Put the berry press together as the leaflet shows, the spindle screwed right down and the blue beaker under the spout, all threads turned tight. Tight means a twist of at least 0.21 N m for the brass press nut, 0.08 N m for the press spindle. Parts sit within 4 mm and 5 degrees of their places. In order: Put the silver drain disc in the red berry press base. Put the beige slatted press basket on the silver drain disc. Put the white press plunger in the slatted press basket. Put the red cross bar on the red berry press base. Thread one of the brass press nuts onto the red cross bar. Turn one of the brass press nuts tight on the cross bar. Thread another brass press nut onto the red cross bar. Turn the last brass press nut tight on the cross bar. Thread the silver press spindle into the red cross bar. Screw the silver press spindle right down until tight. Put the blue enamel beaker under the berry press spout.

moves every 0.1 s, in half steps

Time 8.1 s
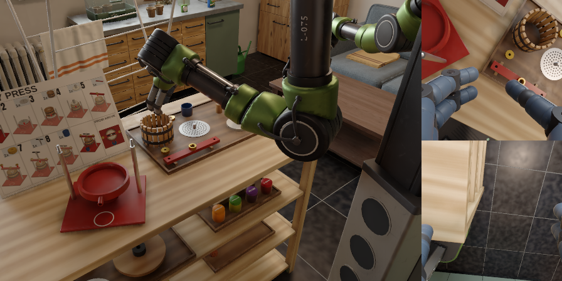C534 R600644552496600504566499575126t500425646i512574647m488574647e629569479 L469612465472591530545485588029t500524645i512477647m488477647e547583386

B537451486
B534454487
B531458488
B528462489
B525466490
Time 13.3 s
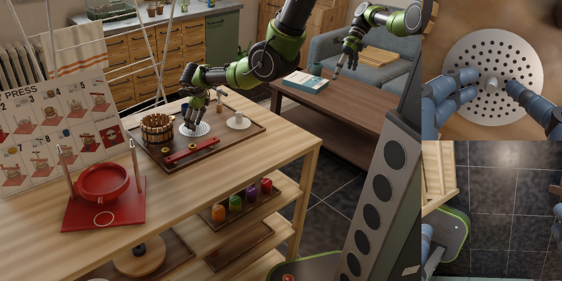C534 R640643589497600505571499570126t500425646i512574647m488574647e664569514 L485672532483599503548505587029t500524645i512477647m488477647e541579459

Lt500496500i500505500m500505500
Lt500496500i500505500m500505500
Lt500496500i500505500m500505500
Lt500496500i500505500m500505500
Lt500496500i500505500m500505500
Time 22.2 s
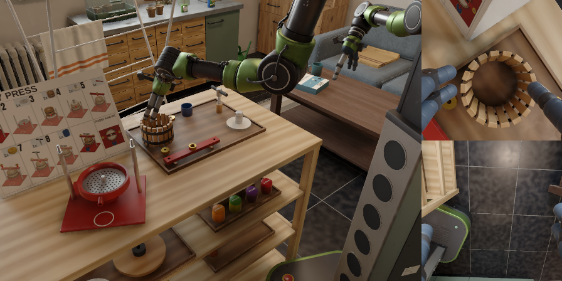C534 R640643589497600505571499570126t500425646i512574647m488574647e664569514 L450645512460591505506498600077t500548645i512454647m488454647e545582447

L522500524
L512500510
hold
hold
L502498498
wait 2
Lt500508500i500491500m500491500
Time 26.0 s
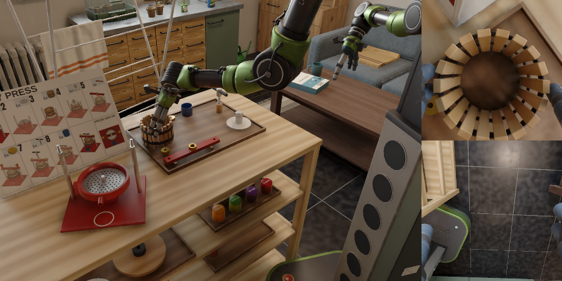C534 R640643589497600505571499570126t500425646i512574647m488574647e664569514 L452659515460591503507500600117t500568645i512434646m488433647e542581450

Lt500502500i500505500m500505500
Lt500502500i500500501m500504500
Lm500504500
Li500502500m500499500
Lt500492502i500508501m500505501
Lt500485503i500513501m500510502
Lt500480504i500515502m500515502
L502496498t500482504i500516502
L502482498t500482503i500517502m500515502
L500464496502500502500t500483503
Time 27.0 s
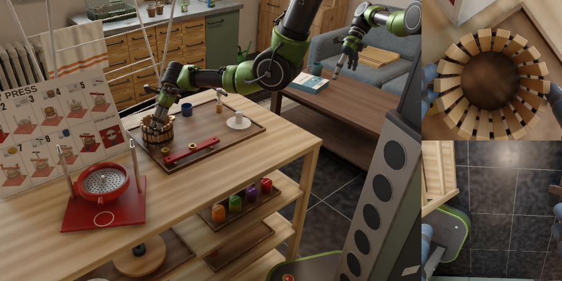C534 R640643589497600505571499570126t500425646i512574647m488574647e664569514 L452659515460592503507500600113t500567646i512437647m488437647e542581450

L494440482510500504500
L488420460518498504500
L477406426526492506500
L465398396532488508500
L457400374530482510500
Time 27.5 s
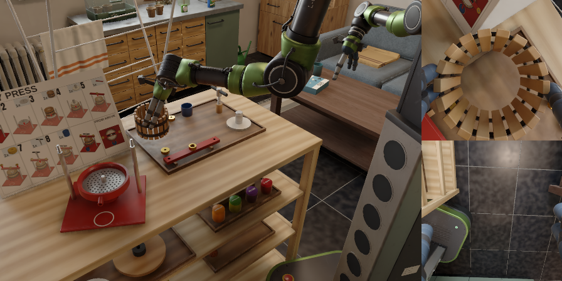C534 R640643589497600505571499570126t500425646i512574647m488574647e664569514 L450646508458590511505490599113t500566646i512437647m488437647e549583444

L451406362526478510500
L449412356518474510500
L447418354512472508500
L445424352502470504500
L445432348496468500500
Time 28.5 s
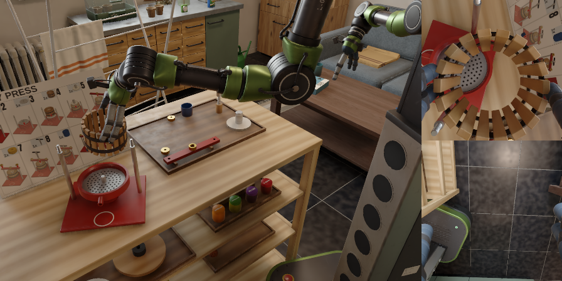C534 R640643588496600505571499570126t500425646i512574647m488574647e664569514 L427621448453588497466485593113t500566646i512437647m488437647e546583437

L471564428480480482500
L486562462484488484500
L494548482486494488500i500518502
L500528492
hold
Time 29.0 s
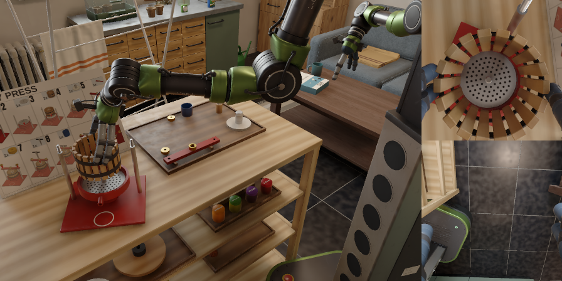C534 R640643589497600505571499570126t500425646i512574647m488574647e664569514 L424632439463591483457499590113t500566646i512437647m488437647e539581436

L504502498
hold
hold
hold
L502510500502498500500
L502524500
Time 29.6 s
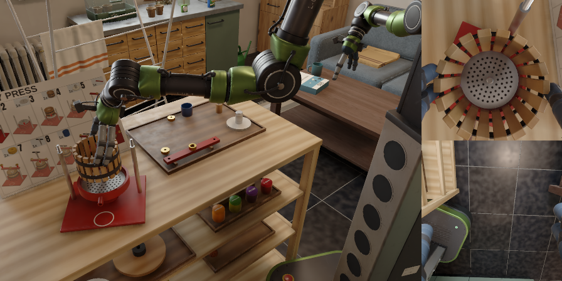C534 R640643588497600505571499570126t500425646i512574647m488574647e664569514 L424633439463591483457500590113t500566646i512437647m488437647e538581436

L504536500
L504538500
L504536498
L502530498
L502524498
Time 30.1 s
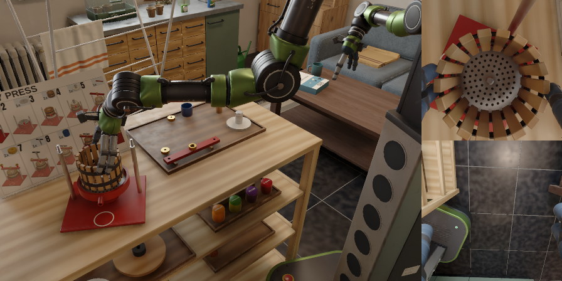C534 R640643588497600505571499570126t500425646i512574647m488574647e664569514 L424641439464592483456499590113t500566646i512437647m488437647e538581436

L502520498
L502516500
L504512500
hold
hold
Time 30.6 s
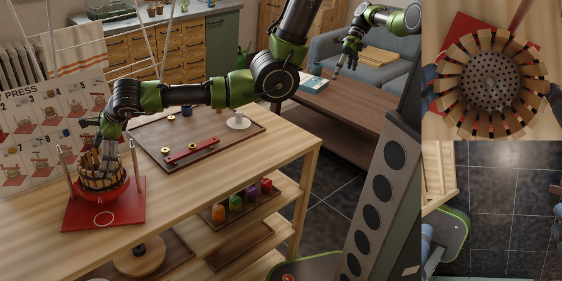C534 R640643588497600505571499570126t500425646i512574647m488574647e664569514 L424644439463591483456499590113t500566646i512437647m488437647e538581436

hold
L502502498t500488503i500514502m500511502
Lt500496501i500505501m500504501
L502500498t500501500i500499500m500499500
L502498498t500502500i500498500m500498500
L502490498t500503500i500497500m500497500
L502482498t500503500i500496500m500496500
L502468498t500508499i500491500m500491500
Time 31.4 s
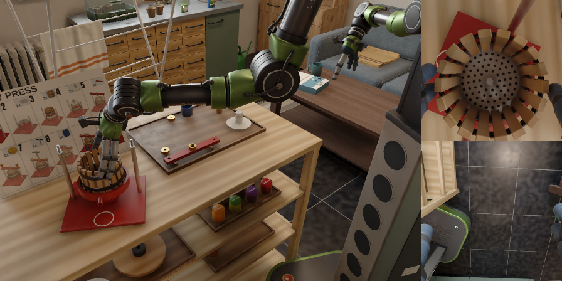C534 R640643588497600505571499570126t500425646i512574647m488574647e664569514 L424643439463591483456499590121t500571645i512433646m488433647e538581436

L502458498t500506500
L502456498t500503500
L502460498500498500500m500499500
Lt500499500
L502484498
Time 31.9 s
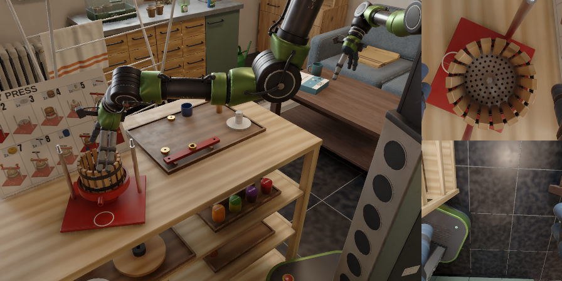C534 R640643588497600505571499570126t500425646i512574647m488574647e664569514 L424636439464591483456499590126t500576645i512425646m488425647e538581436

hold
hold
hold
hold
L504482502502502500500t500491500i500509500m500509500
L506466510504504500500t500488500i500513500m500513500
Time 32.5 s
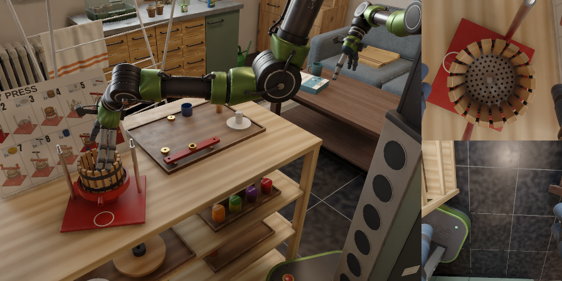C534 R640643588497600505571499570126t500425646i512574647m488574647e664569514 L424635439464592483456499590126t500574645i512427647m488427647e538581436

L516450532508508500500t500488500i500512500
L531446560512514500500t500489500i500511500m500510500
L553454596516524500500t500488500i500512500m500511500
L575466625518532500500t500488500i500512500m500511500
L591482643518536500500t500489500i500511500m500511500
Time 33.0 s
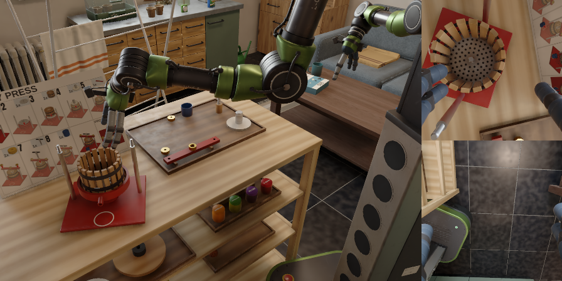C534 R640643588497600505571499570126t500425646i512574647m488574647e664569514 L431627453462592494466492594091t500555646i512447647m488446647e544582438

L601494647518538500500t500489500i500512500m500511500
L609504645516538500500t500488500i500512500m500511500
L615512641514540500500t500488500i500512500m500511500
L621518637510540500500t500488500i500512500m500512500
L625522633508542500500t500490500i500510500m500512500
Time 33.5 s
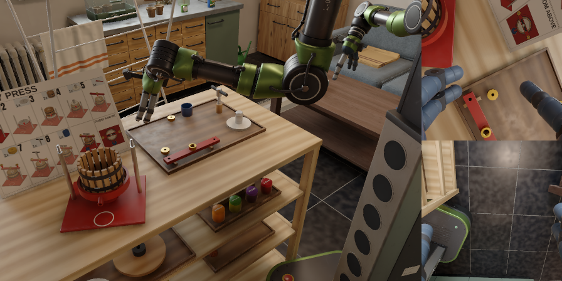C534 R640643589497600505571499570126t500425646i512574647m488574647e664569514 L451627482463592512491483598059t500538646i512463647m488461647e557584439

L629526629506542498500t500496499i500504499m500504499
L633528625504542498500t500497500i500503500m500503500
L637532621500542494500t500496499i500503499m500503499
L639534615498544492500t500490498i500507499m500508499
L643536611492544490500t500498500i500501500m500502500
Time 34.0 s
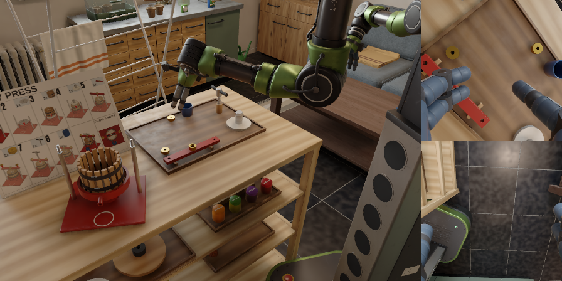C534 R640643589497600505571499570126t500425646i512574647m488574647e664569514 L474632506469592522516482597045t500531645i512470646m488469646e566584436

L647538605488544488500t500502501
L651540601482546484500
L653542595478546482500
L651544587472544482500t500501500
L645544579468542482500
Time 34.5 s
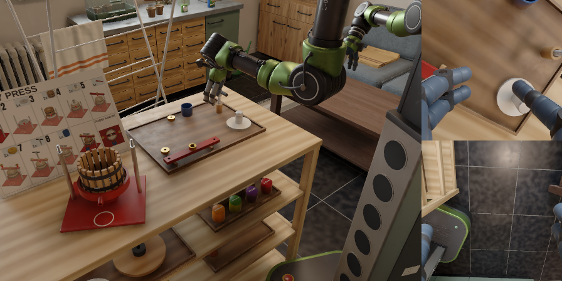C534 R640643589497600505571499570126t500425646i512574647m488574647e664569514 L506641528486597518546491588044t500531646i512470646m488470646e562584437

L629544563468536482500
L608540549470530484500
L578536531476522488500
L550528520482514492500
L528518508488508496500
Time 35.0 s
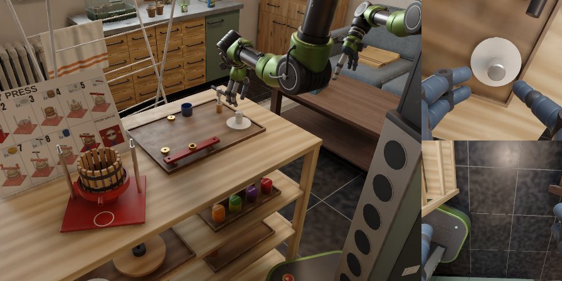C534 R640643589497600505571499570126t500425646i512574647m488574647e664569514 L527649538497600500562502579044t500531646i512470646m488470646e557583447

hold
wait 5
L500500498
hold
L500500498
hold
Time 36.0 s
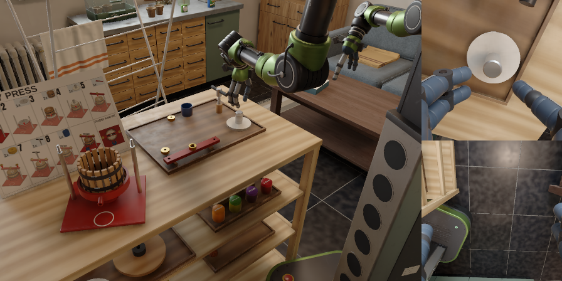C534 R640643589496600505571499570126t500425646i512574647m488574647e664569514 L528651538497600497563504577044t500531646i512470646m488470646e556583449

hold
L498518498
L498536500500500498500
L500550498
L500552498
L500546498
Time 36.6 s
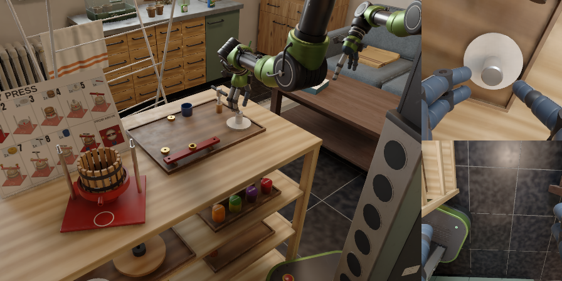C534 R640643589496600505571499570126t500425646i512574647m488574647e664569514 L528657538498600497563504577044t500531646i512470646m488470646e555583450

L500538498
L500528498
L500518498
hold
hold
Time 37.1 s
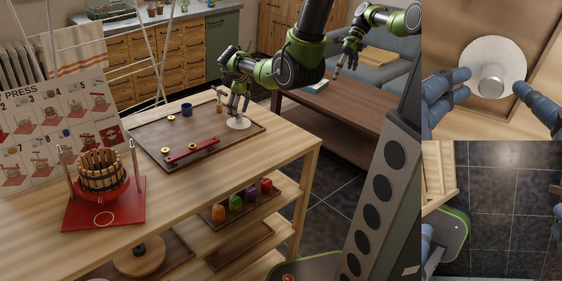C534 R640643589496600505571499570126t500425646i512574647m488574647e664569514 L528663539498600497563503577044t500531646i512470646m488470646e555583452

L502500498
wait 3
Lt500496500i500504500m500504500
Lt500495500m500505500
Lt500495500i500504500
Lt500495500i500504500m500505500
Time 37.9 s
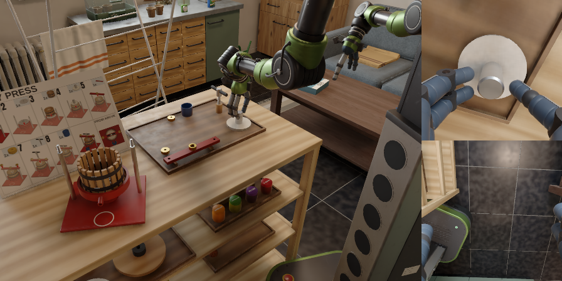C534 R640643589496600505571499570126t500425646i512574647m488574647e664569514 L528663539498600497563503577036t500527645i512474646m488474646e555583452

Lt500495500i500504500m500505500
Lt500495500i500504500
Lt500495500i500504500m500505500
Lt500495500i500504500m500505500
Lt500495500i500504500
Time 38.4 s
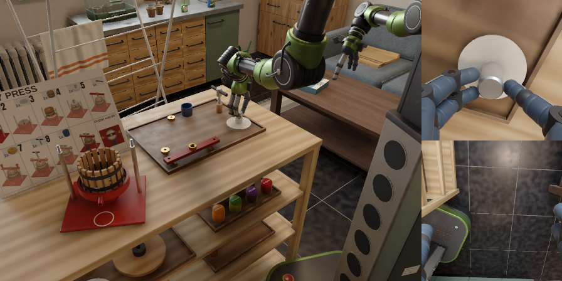C534 R640643589496600505571499570126t500425646i512574647m488574647e664569514 L528663539498600497563503577024t500521646i512479646m488480646e555583452

Lt500501500i500504500m500505500
Li500504500m500499500
Lt500495498i500502499m500503499
Lt500487496i500505498m500506498
Lt500483494i500508497m500511496
L500496498t500488496i500507498m500509497
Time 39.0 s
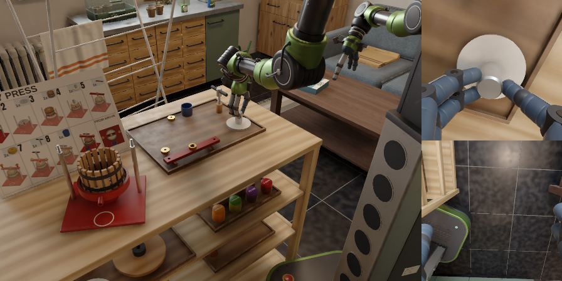C534 R640643589496600505571499570126t500425646i512574647m488574647e664569514 L528663538498600497563503577020t500518645i512481646m488482646e555583452

L500480498i500508497
L498462496502500500500i500509497
L490434486510496504500t500489496m500510497
L476412472518490506500
L450394446528480508500
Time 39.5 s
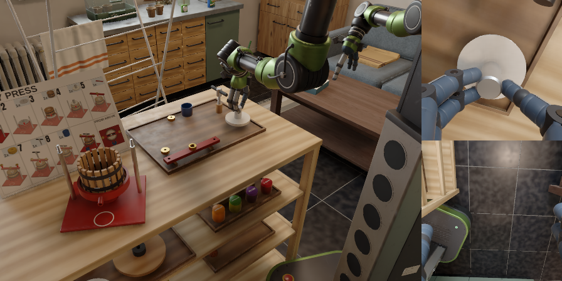C534 R640643589496600505571499570126t500425646i512574647m488574647e664569514 L527655537497600501562501579019t500518645i512481646m488482646e557583447

L423388421532468510500t500487495i500511497m500511496
L401392401534460512500t500485494i500512496m500513495
L391400391530454514500
L383408385526450514500
L379416383522446514500
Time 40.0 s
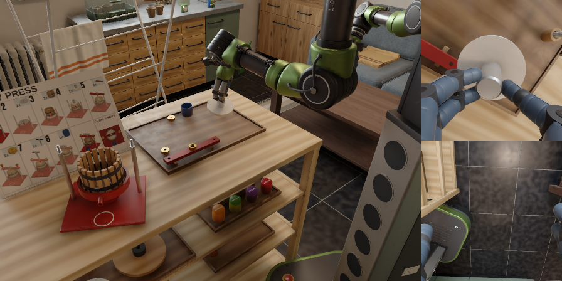C534 R640643588496600505571499570126t500425646i512574647m488574647e664569514 L508635520487597520540487591019t500517645i512481646m488482646e569583430

L377422381518444514500
L375428379516442512500
L375432377512440510500
L371434375508440508500
L369440375504442506500
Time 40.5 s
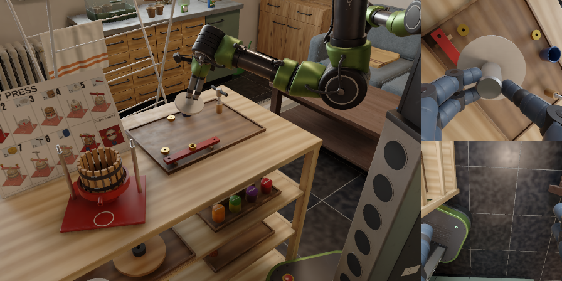C534 R641643589496600505571499570126t500425646i512574647m488574647e664569514 L484620496472593523504477597019t500517645i512481646m488482646e577583431

L367444375500444502500
L365448375498446498500
L365452373496448492500
L363458371494450488500
L361464371494452482500
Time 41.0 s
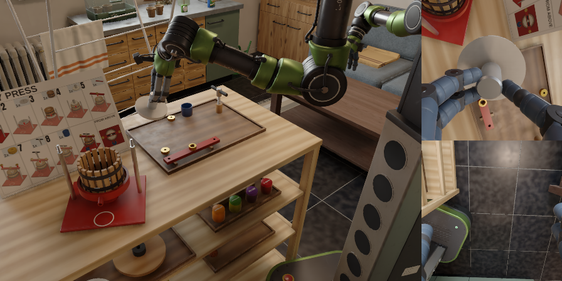C534 R640643589496600505571499570126t500425646i512574647m488574647e664569514 L458610472468594511469478593019t500517645i512481646m488482646e564584437

L359476371492454478500
L359488371492456472500
L367512377494462468500
L379534387494468466500
L405558411496476466500
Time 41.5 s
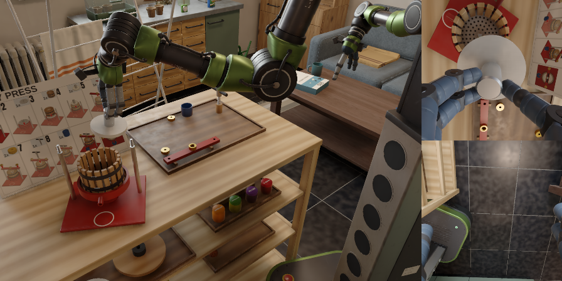C534 R640643588497600505571499570126t500425646i512574647m488574647e664569514 L431611447485599500442491581019t500517645i512481646m488482646e533580436

L435570439496482470500
L464564464496490476500
L484550484498494482500
L496530492
hold
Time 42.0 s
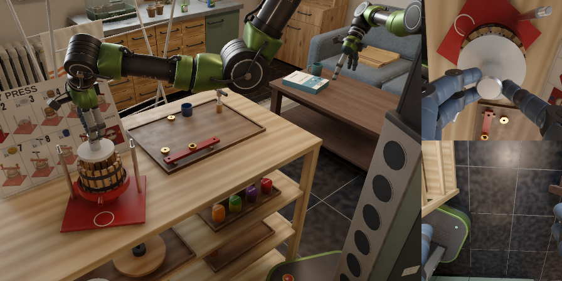C534 R640643588497600505571499570126t500425646i512574647m488574647e664569514 L423622439502600498435503576019t500517645i512481646m488482646e519574434

hold
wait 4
L502496500
hold
hold
L504508500498500500500
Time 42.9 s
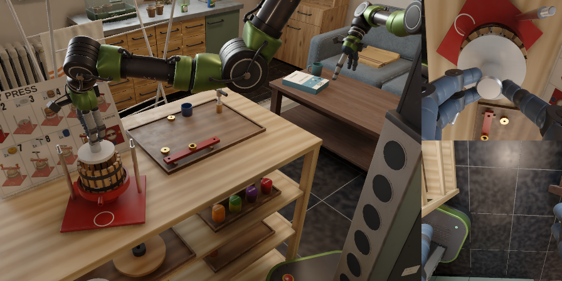C534 R640643588497600505571499570126t500425646i512574647m488574647e664569514 L423623439502600498435503576019t500517645i512481646m488482646e519574434

L504522502496500500500t500486495i500513495
L504536502
L502544502
L502554500
L502564498
